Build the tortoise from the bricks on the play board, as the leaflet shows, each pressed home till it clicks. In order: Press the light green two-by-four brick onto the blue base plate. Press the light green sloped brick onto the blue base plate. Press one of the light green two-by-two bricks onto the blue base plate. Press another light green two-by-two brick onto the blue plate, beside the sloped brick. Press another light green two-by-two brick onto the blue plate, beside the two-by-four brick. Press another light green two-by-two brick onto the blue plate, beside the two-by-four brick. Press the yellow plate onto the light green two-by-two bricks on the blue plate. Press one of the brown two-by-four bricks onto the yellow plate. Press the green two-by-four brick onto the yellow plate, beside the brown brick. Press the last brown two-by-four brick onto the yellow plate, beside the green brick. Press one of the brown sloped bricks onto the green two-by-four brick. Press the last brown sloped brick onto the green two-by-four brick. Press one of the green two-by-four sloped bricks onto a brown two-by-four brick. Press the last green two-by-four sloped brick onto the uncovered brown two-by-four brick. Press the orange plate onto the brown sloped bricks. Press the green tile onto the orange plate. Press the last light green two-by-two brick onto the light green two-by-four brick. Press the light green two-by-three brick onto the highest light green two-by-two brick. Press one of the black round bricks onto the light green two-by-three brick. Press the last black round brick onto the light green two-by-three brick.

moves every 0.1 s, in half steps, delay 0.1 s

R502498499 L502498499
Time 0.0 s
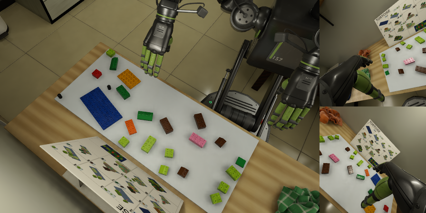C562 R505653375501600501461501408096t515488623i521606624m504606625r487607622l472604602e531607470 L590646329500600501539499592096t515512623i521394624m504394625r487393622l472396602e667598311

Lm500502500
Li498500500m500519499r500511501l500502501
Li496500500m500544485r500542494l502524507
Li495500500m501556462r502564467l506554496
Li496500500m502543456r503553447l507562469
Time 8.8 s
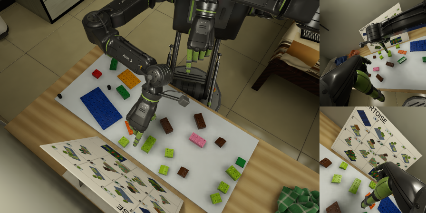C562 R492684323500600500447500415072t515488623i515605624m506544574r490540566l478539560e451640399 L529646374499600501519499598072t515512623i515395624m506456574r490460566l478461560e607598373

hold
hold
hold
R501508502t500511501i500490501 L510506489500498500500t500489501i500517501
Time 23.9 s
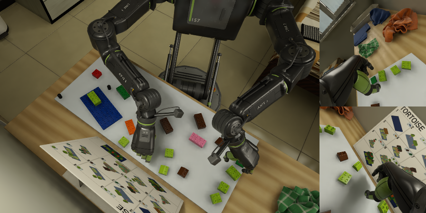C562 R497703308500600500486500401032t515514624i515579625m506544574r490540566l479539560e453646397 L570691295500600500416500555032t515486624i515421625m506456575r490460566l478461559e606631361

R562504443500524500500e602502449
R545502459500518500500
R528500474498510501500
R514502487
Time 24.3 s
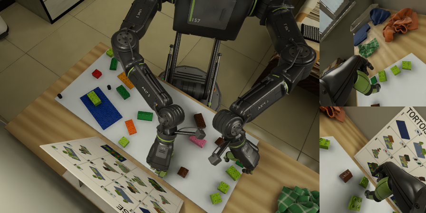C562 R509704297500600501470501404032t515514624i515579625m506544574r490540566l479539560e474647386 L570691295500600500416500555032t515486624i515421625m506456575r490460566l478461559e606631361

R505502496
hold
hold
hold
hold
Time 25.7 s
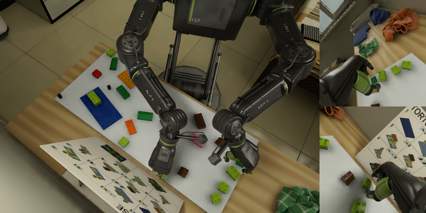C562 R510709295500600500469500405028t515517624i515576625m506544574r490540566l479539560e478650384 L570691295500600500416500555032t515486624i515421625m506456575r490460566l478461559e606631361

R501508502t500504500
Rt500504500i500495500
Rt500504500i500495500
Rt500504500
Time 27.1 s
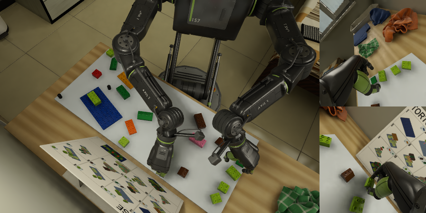C562 R508707298500600500476500403015t515526624i515567625m507544569r490540561l479540555e473649386 L570691295500600500416500555032t515486624i515421625m506456575r490460566l478461559e606631361

R462474537500450500500
R462480537500448500500m500500497r500501497l500501498
R460482538500448500500
R460484538500448500500m500500497
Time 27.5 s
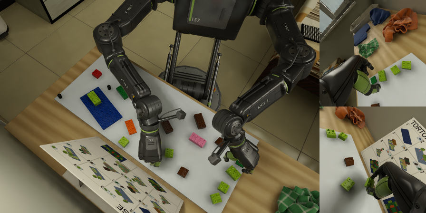C562 R500702305500600500513500401015t515526624i515567625m507544566r490540558l479540553e457647394 L570691295500600500416500555032t515486624i515421625m506456575r490460566l478461559e606631361

R460488538500448500500m500501498r499501499l500501499
R460490538500448500500
R461492540500448500500
R461492540500446500500m500501499r500502499
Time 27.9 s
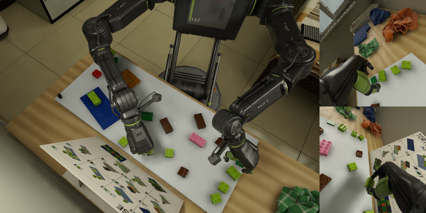C562 R492699312500600500545500411015t515526624i515567625m507544564r490541557l478541552e447649402 L570691295500600500416500555032t515486624i515421625m506456575r490460566l478461559e606631361

R461494540501446502500e487504515
R461494540501448502500
R461494540500448500500
R461496540500446500500
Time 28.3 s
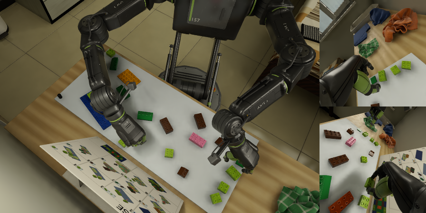C562 R482698322500600500579500439016t515526624i515567625m507545562r490543556l478541551e443650407 L570691295500600500416500555032t515486624i515421625m506456575r490460566l478461559e606631361

R460498538500446500500
R463498539501448502500
R463500539501448502500
R463500539501448502500
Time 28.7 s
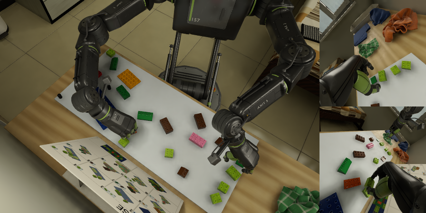C562 R473698330500600500597499474016t515526624i515567625m507546562r490543556l478541551e443652407 L570691295500600500416500555032t515486624i515421625m506456575r490460566l478461559e606631361

R463502539501448502500
R461504540500448500500
R463506539500448500500e515490480
R463508539501448502500
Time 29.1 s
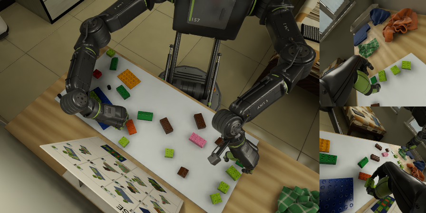C562 R464699338501600500599499514016t515526624i515567625m507546562r490543556l478541551e445652405 L570691295500600500416500555032t515486624i515421625m506456575r490460566l478461559e606631361

R465510538501448502500
R466518536501452502500
R468522535501458502500
R477524526501470502500
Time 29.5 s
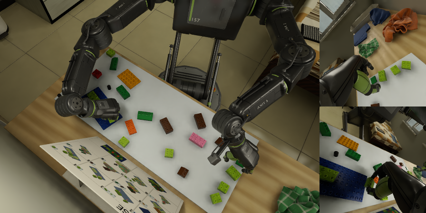C562 R456702346501600500587499550016t515526624i515567625m507546562r490543556l478541551e447651403 L570691295500600500416500555032t515486624i515421625m506456575r490460566l478461559e606631361

R486524517500482500500
R495516509500492500500
R500506504
hold
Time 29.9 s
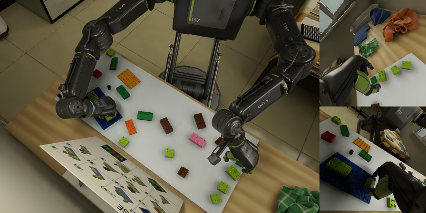C562 R452707350501600500578499563016t515526624i515567625m507546562r490543556l478541551e447653403 L570691295500600500416500555032t515486624i515421625m506456575r490460566l478461559e606631361

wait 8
R503498503
hold
R503498503
hold
hold
R501502502498498501500
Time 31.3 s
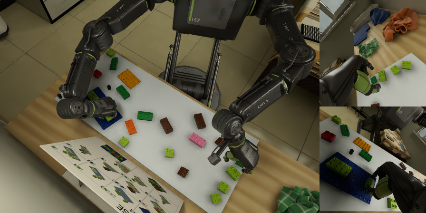C562 R452708350500600500578499563016t515526624i515567625m507546562r490543556l478541551e447653403 L570691295500600500416500555032t515486624i515421625m506456575r490460566l478461559e606631361

R499506503
R499508503
R499506503
hold
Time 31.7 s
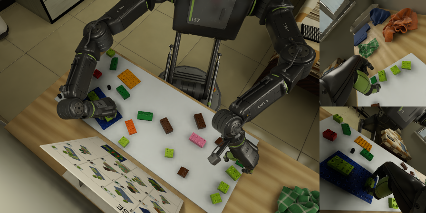C562 R451709350500600500577500563016t515526624i515567625m507546562r490543556l478541551e447654403 L570691295500600500416500555032t515486624i515421625m506456575r490460566l478461559e606631361

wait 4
Rt502524493i503477493m500499501r500500501
R503502501t504535486i506467486
R503506501t504536485i506466485
R503508501t504536485i507465484r500500499
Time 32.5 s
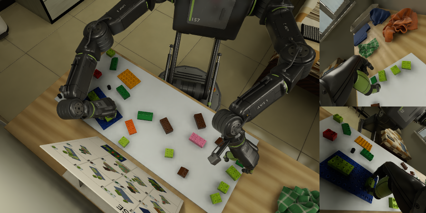C562 R451709350500600500577500563014t515527624i515567625m507545563r490543557l478541551e448654403 L570691295500600500416500555032t515486624i515421625m506456575r490460566l478461559e606631361

R503512501
R501514502m500501499
R503514501
R503516501
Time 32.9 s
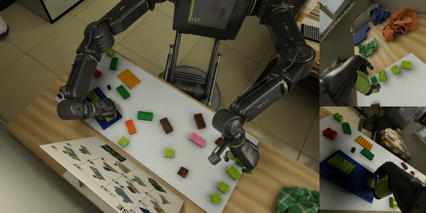C562 R451710350500600500577500563014t515527624i515567625m507545563r490543556l478541551e448654402 L570691295500600500416500555032t515486624i515421625m506456575r490460566l478461559e606631361

R500520500
R500522500
hold
hold
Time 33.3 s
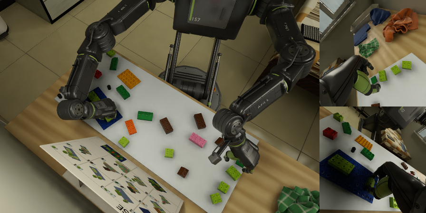C562 R451711350501600499577500564014t515527624i515567625m507545562r490543556l478541551e449654401 L570691295500600500416500555032t515486624i515421625m506456575r490460566l478461559e606631361

R501508502t503527491i505472490
R503496501t501509498i502490498
R503496501t500499500i500501500
R502496504t499497500i499503500
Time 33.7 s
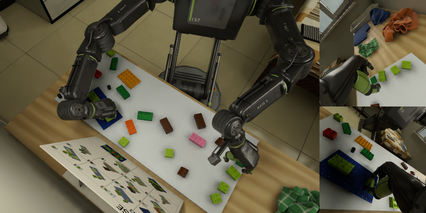C562 R451710349500600500577500564015t516527624i516568626m507545562r490543556l478541551e449654402 L570691295500600500416500555032t515486624i515421625m506456575r490460566l478461559e606632361

R502490504t499495500i499504500
R503484503t500486500i500512500m500499505r500500503l500500503
R503470503t500488500m500499506r500499504l500499503
R503464503t500492500i500506500r500498507l501498506
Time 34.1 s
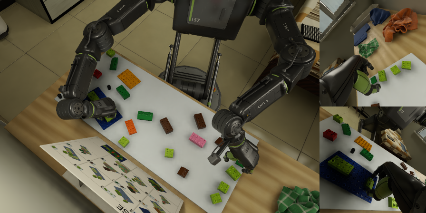C562 R451709350500600500577500564023t515521624i515573626m507545563r490543556l478541551e448654402 L570691295500600500416500555032t515486624i515421625m506456575r490460566l478461559e606631361

R501474502t500499500m500500506
R501488502m500500505r500500503l500500503
Rm500499505r500500502l500500502
Rr500500502l500500502
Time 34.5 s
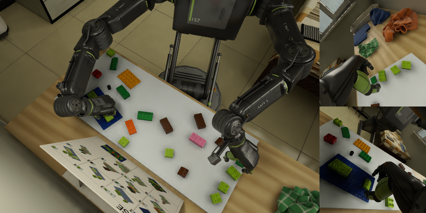C562 R451704350500600500577500563033t515514624i515579626m507544572r490541563l478540557e447652403 L570691295500600500416500555032t515486624i515421625m506456575r490460566l478461559e606631361

R503496503r500499503
R503486503r500499501e501488497
R503476503r500499501
R503470501
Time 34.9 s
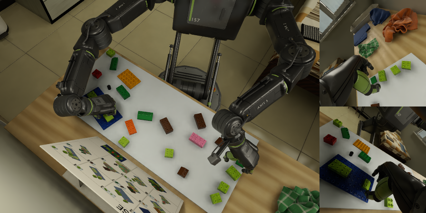C562 R451702350500600500577500564032t515514624i515579626m507543574r490540566l478539559e447651403 L570691295500600500416500555032t515486624i515421625m506456575r490460566l478461559e606631361

R503470501
R503474503
R502480504e501484497
R502488504
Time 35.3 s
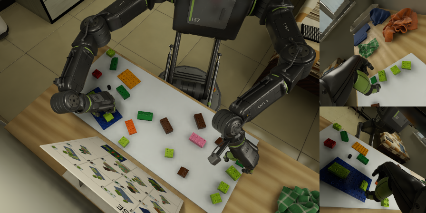C562 R451697350500600500577500564032t515514624i515579626m507543574r490540566l478539559e446648403 L570691295500600500416500555032t515486624i515421625m506456575r490460566l478461559e606631361

hold
hold
hold
B500499499
B499493491
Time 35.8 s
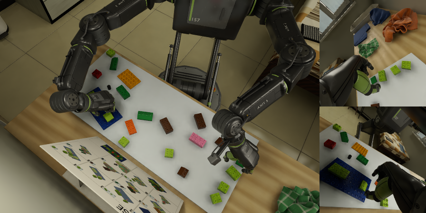C562 R451696350500600500577500563032t515514624i515579626m507543574r490540566l478539559e446646403 L570691295500600500416500555032t515486624i515421625m506456575r490460566l478461559e606631361

B496482477
B493470461
R490500507 B491459448
B489452438
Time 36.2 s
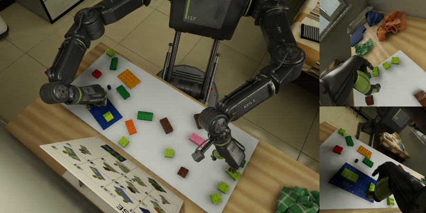C562 R439696359499600500581500559032t515514624i515579626m507543574r490540566l478539559e436646413 L554691297499600500420499560032t515486624i515421625m506456575r490460566l478461559e593631360

B488447433
B487447432
B488450435
B489456442
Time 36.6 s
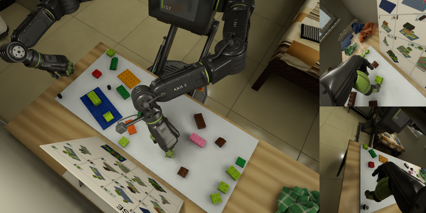C562 R404697390500600500590500544032t515514624i515579626m507543574r490540566l478539559e409646448 L506691309500600500432500573032t515486624i515421625m506456575r490460566l478461559e552631365

B492464453
B494474467
B497487483
hold
